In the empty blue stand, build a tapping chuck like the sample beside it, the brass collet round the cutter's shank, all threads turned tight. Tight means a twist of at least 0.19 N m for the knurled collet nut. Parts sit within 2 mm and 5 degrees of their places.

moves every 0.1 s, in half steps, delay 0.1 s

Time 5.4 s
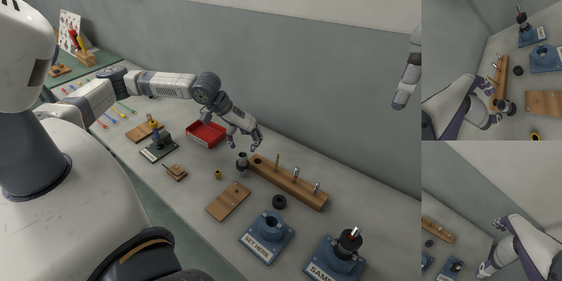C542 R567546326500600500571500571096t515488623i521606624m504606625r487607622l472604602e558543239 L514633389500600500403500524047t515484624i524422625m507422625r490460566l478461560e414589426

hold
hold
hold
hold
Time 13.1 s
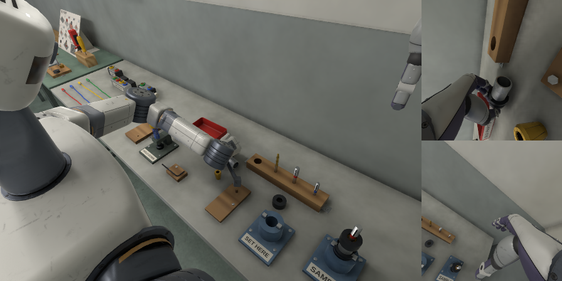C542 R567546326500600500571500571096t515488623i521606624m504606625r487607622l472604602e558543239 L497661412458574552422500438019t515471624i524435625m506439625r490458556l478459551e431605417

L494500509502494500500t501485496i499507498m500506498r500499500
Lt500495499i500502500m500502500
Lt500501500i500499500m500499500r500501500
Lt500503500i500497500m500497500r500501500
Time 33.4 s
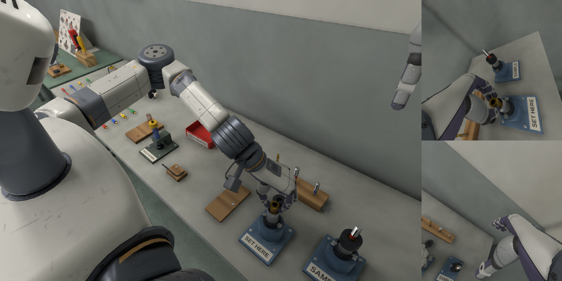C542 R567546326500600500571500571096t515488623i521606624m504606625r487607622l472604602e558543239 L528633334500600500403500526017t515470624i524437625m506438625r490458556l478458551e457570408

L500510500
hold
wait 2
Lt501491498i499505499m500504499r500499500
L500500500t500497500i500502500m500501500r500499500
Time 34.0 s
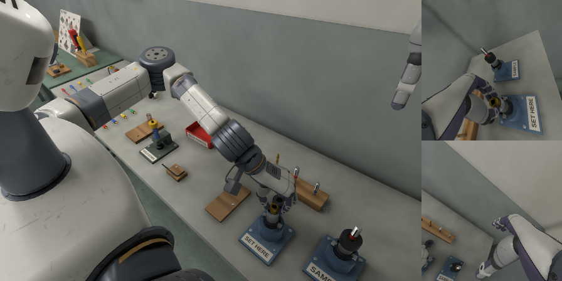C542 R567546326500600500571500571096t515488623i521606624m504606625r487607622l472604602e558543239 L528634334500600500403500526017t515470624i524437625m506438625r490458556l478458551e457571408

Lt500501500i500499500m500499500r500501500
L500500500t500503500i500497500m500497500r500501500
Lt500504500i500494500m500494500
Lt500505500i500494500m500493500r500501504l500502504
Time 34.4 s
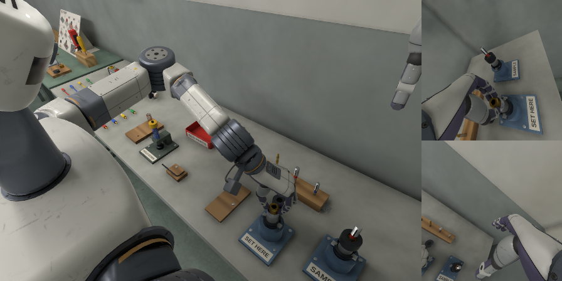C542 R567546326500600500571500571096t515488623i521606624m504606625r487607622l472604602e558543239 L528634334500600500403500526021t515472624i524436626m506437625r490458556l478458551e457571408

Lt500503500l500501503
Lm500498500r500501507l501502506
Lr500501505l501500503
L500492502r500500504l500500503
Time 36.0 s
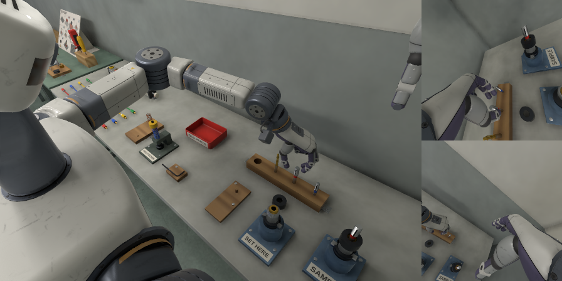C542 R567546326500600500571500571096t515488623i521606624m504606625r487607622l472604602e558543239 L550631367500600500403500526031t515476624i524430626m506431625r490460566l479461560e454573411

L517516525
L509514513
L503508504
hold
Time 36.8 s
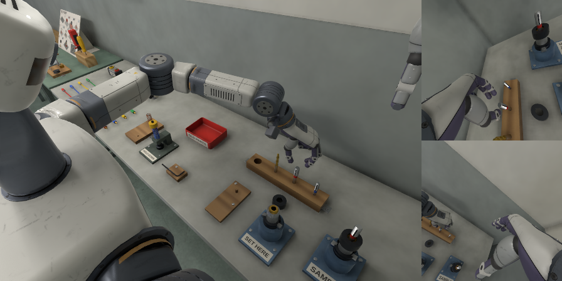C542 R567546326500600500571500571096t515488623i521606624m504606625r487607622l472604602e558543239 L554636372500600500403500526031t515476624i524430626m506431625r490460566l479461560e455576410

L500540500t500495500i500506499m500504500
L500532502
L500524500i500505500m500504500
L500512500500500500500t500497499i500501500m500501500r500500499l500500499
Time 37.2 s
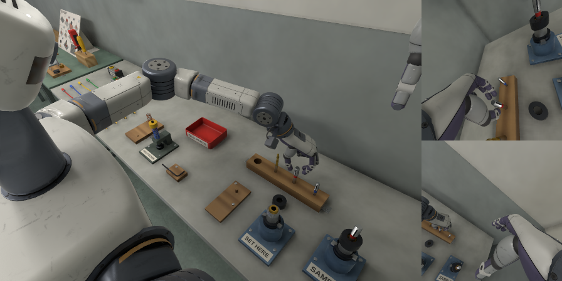C542 R567546326500600500571500571096t515488623i521606624m504606625r487607622l472604602e558543239 L554644372500600500403500526023t515472624i524435625m506434625r490460566l479461560e456580409

Lt500501500i500499500r500501500l501500500
Lt500497500i500501500m500502500r500500499l500500499
Li500504500m500504500r500500501l500500501
Lt500496500
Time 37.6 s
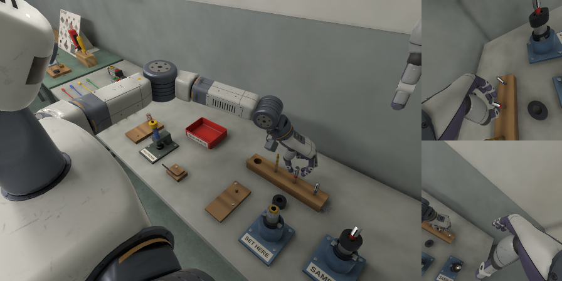C542 R567546326500600500571500571096t515488623i521606624m504606625r487607622l472604602e558543239 L554645372500600500403500526020t515470624i524435625m506435625r490460566l479461559e456580409

Lt500496500i500504500m500504500
Li500504500m500504500
Lt500497500i500504500m500504500l501500500
Lt500497500i500505500m500504500
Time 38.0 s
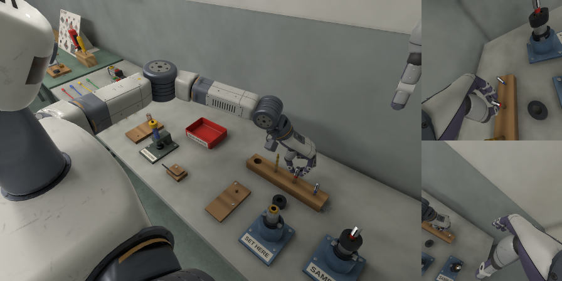C542 R567546326500600500571500571096t515488623i521606624m504606625r487607622l472604602e558543239 L554645372500600500403500526010t515466624i524441625m506441625r490460567l478461560e456580409

Lt500498500i500505500m500505500
Lt500501500i500499500m500505500
Lt500497499i499501499m500500499r500500499
Lt500491498i499503499m500501499r500500498l500499498
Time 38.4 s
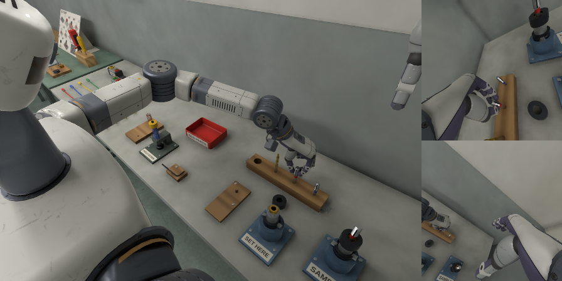C542 R567546326500600500571500571096t515488623i521606624m504606625r487607622l472604602e558543239 L554644372500600500403500526009t515467625i524443625m506444626r490460567l479461560e456580409

Lt500489497i499505499r500500497l500500497
Lt500491498m500503499r500500497l501500497
Lt501492498m499504498r500500497l501500497
Li499505498r500500497
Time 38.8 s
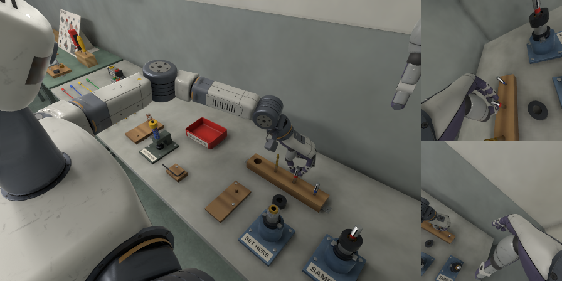C542 R567546326500600500571500571096t515488623i521606624m504606625r487607622l472604602e558543239 L554644372500600500403500526006t515464624i524443626m506443625r490460563l479461557e456580409

Lr500500497l500500498
Lr500500497l500500498
L500490500
L500474500t501491497i499505498r500499497l500499498
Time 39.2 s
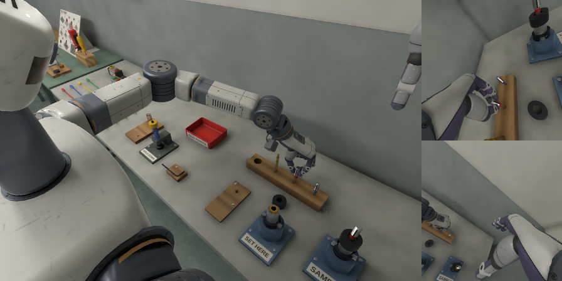C542 R567546326500600500571500571096t515488623i521606624m504606625r487607622l472604602e558543239 L554644372500600500403500526006t515464624i524443625m506444625r490460560l479461554e456580409

L500460500i499506498l500499498
L500452498500500498500r500499498
L492450489t502490497m500504498r500499498l500499498
L483448473t502489497i498507498m500505498e491460506
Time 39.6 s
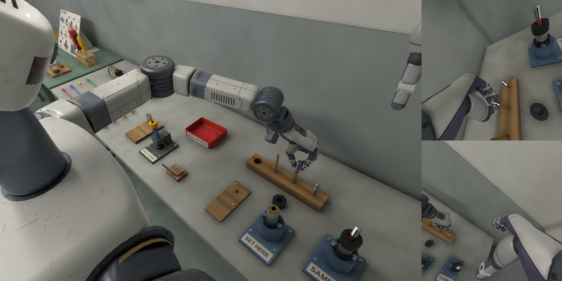C542 R567546326500600500571500571096t515488623i521606624m504606625r487607622l472604602e558543239 L553635371501600500403501526005t515464624i524443625m506444625r490459557l479460552e454576410

L469446455r499499499l500499499
L458446439500500498500r499499499
L449444428r499498499l500499500
L449444424
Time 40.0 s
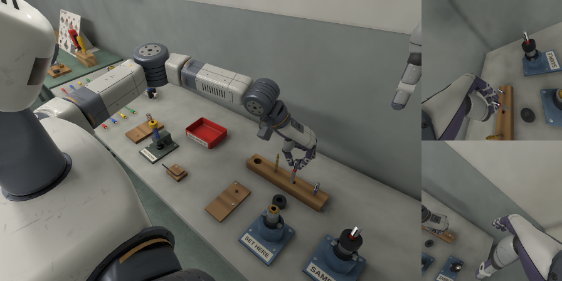C542 R567546326500600500571500571096t515488623i521606624m504606625r487607622l472604602e558543239 L547625362502600500403502526005t515464624i524443626m506444625r490458556l478459551e453569411

L449444424e495456497
L449444426e498452492
L452448430498500498500e500456490
L455456437e500462490
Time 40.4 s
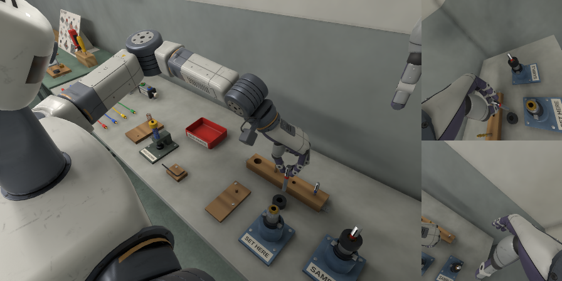C542 R567546326500600500571500571096t515488623i521606624m504606625r487607622l472604602e558543239 L535613345503600499403503526005t515464624i524443626m506444625r489457556l478458551e451558410

L461468446
L469484455500500500500
L479500467
L488514480
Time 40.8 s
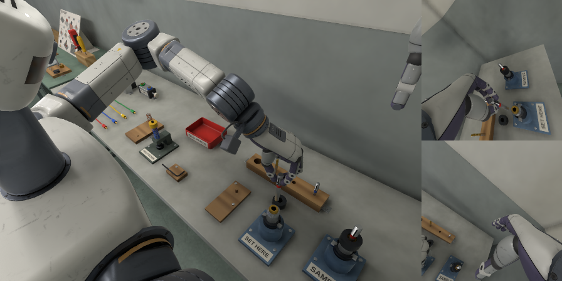C542 R567546326500600500571500571096t515488623i521606624m504606625r487607622l472604602e558543239 L528609335504600499403504525005t515464624i524443626m506444625r489457556l478458551e452554408

L494516491
L498510498
L500502500500502498500
hold
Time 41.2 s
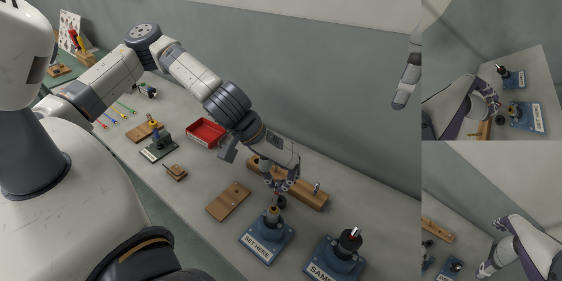C542 R567546326500600500571500571096t515488623i521606624m504606625r487607622l472604602e558543239 L528611334504600499403504526005t515464624i524443626m506444625r489457556l478458551e453555408

L500500500500500500500
hold
L500510502498500502500
L500518502496500503500
L500520502
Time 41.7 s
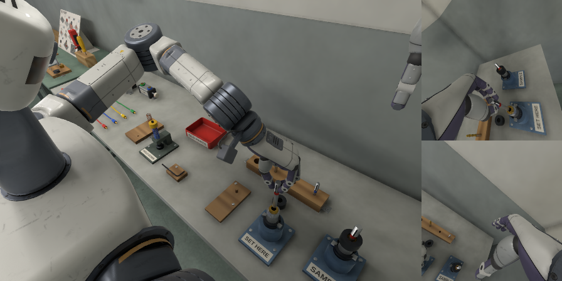C542 R567546326500600500571500571096t515488623i521606624m504606625r487607622l472604602e558543239 L528613334503600498403503526005t515464624i524443626m506444625r489457556l478458551e453556409

L500514502498500500500t501489496i498508497m500503499
L500508500
hold
L500500500
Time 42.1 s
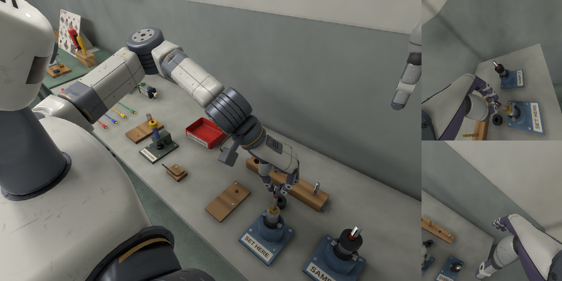C542 R567546326500600500571500571096t515488623i521606624m504606625r487607622l472604602e558543239 L528615334503600497403503526005t515464624i523444626m506444625r489457556l478458551e453558409

hold
hold
L500516500
L500532500
L498540500e506518499
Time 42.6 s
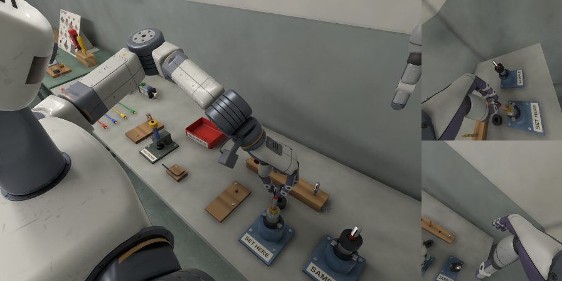C542 R567546326500600500571500571096t515488623i521606624m504606625r487607622l472604602e558543239 L528617334503600497403503526005t515464624i523444626m506444625r489457556l478458551e453559409

L500538500
L500532500
L500524498t501492498i499506498
Lt500497499i500502499m500501499
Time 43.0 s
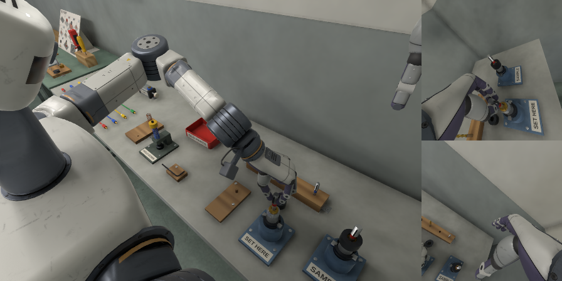C542 R567546326500600500571500571096t515488623i521606624m504606625r487607622l472604602e558543239 L528625334503600497403503526005t515464624i523444626m506444625r489457556l478458551e454564409

L500502500t500501500i500499500m500499500
Lt500503500i500496500m500496500
Lt500505500i500495500m500495500
Lt500510500i500488500m500489500r500502504l501502503
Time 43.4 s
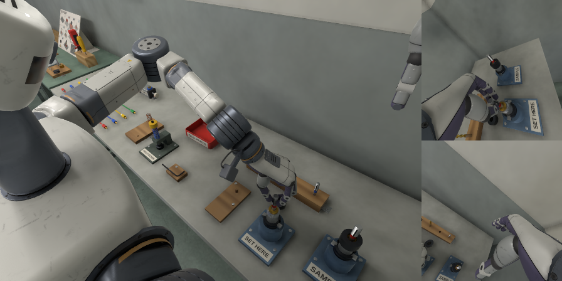C542 R567546326500600500571500571096t515488623i521606624m504606625r487607622l472604602e558543239 L528625334503600497403503526012t515467624i524440626m506441625r489457556l478458551e454564409

Lt500507500i500491500r500501503l500501503
Li500495500m500494500r500502507l500501504
Lr500500504l500501502
Lr500500504l501502504
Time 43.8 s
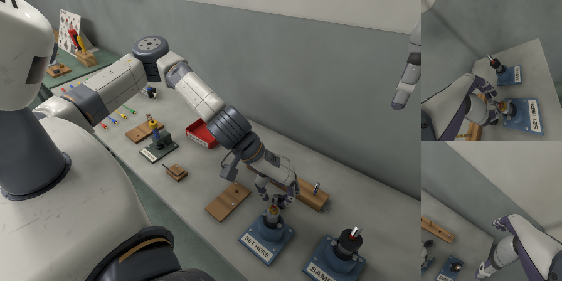C542 R567546326500600500571500571096t515488623i521606624m504606625r487607622l472604602e558543239 L528625334503600497403503526027t515474624i524432626m506432625r490459562l478460555e454564409

Lr500500502
L500490500t500511500i500489500m501489500r500500502l501501503
L500472500t500514500i500486500m501486500r500500502
L500462500r500500502l500500502
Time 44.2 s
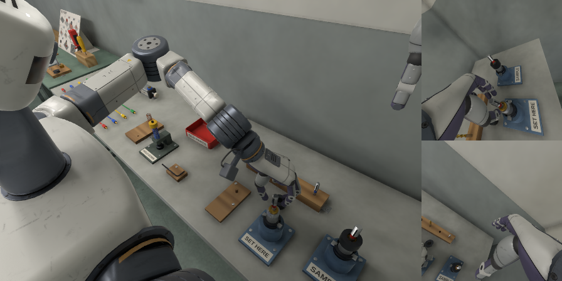C542 R567546326500600500571500571096t515488623i521606624m504606625r487607622l472604602e558543239 L528623334503600497403503526043t515482624i524424626m506424625r490459565l479461558e454562409

L500466502500500502500r500501501
L504486511r500501501
L512510522502500502500
L519540533e494518509
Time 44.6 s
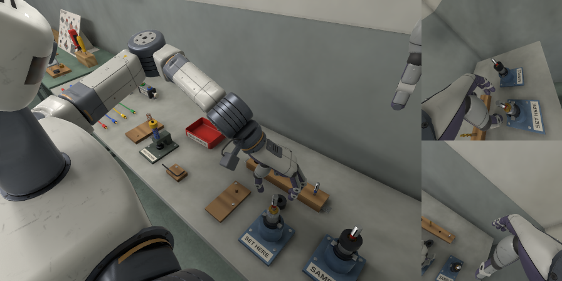C542 R567546326500600500571500571096t515488623i521606624m504606625r487607622l472604602e558543239 L529619337502600498403502526055t515488624i524419626m507418625r490460566l478461560e453561410

L523562544e496534509
L526578552e494546511
L527586556e496552509
L527586556502500502500
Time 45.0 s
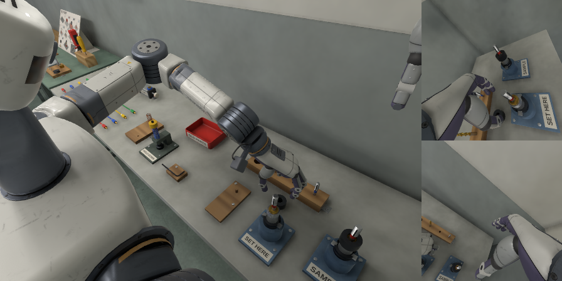C542 R567546326500600500571500571096t515488623i521606624m504606625r487607622l472604602e558543239 L534634346501600498403502526055t515488624i524419626m507418625r490460566l478461560e452569412

L526580552
L522570543l501500500
L517560535
L511548524502500500500
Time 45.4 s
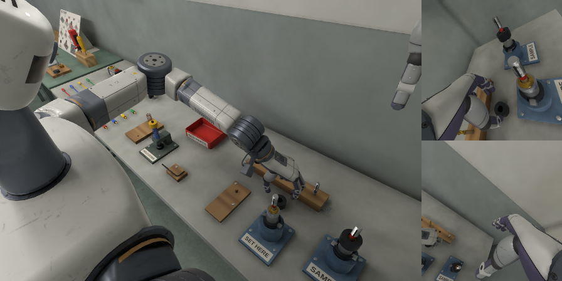C542 R567546326500600500571500571096t515488623i521606624m504606625r487607622l472604602e558543239 L538649356500600499403500526055t515488624i524419626m507418625r490460566l479461560e452578412

L507534513
L503522506
L502508502
L500502500
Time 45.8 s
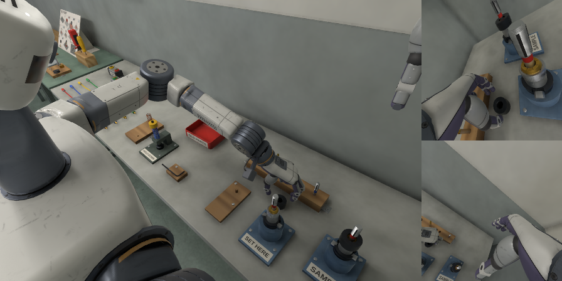C542 R567546326500600500571500571096t515488623i521606624m504606625r487607622l472604602e558543239 L539654358500600500403500526055t515488624i524419626m507418625r490460566l479461560e452581412

hold
hold
L500514500e504504497
L500528500500498502500e507508495
L500536500
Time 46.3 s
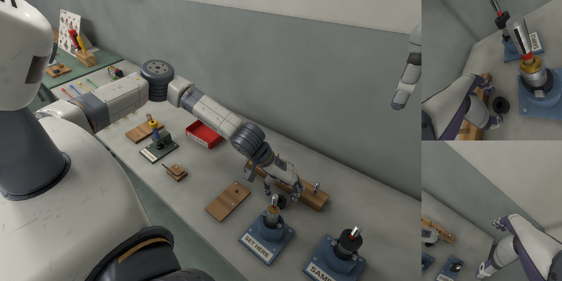C542 R567546326500600500571500571096t515488623i521606624m504606625r487607622l472604602e558543239 L539656358500600500403500526055t515488624i524419626m507418625r490460566l479461560e452581412

L500534500t500496500i500503500m500504500
L500526500t501495500i500502500m500502500r500500499
L500518500t500497500i500503500m500503500r501500500
L500510500t501494500i500503500m500503500r500500499l500500499
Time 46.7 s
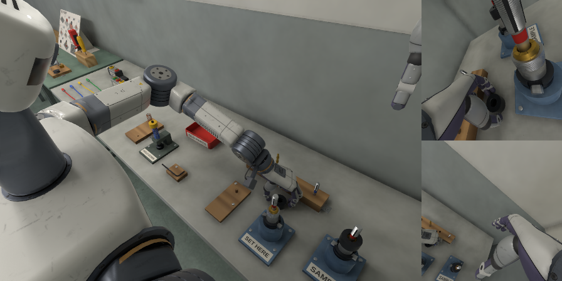C542 R567546326500600500571500571096t515488623i521606624m504606625r487607622l472604602e558543239 L539663358499600500403499525049t515484624i524421626m507420625r490460566l479461560e453586410

L500504500t500501500i500501500m499500500r500500501l500499500
Lt500501500m500501500
Lt500496500i500506500m500505500
Lt500496500i500506500m500505500
Lt500495500i500506500m500505500r500500499l500501500
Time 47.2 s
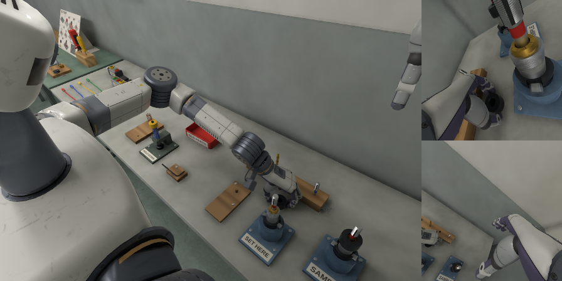C542 R567546326500600500571500571096t515488623i521606624m504606625r487607622l472604602e558543239 L539663358500600500403500525043t515482624i524425626m507424625r490460567l479460560e453586410

Lt500496500i500506500m500505500
Lt500501500i500501500m500505500
Lt500499500i500502499m500501500
Lt500492499i499505499m500502499l501500499
Lt501485497i499507498m500504498r500500497l501500497
Li499507499
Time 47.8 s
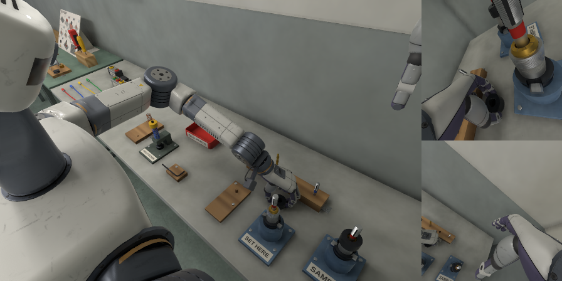C542 R567546326500600500571500571096t515488623i521606624m504606625r487607622l472604602e558543239 L539663358500600500403499525036t515480625i524429626m506429625r490460565l479461559e453586410

Lt501486497i499508498m500505498r500500497
Lm500506499r500500497l501499497
hold
Lt501486497r500500497
Lr500500497l500500498
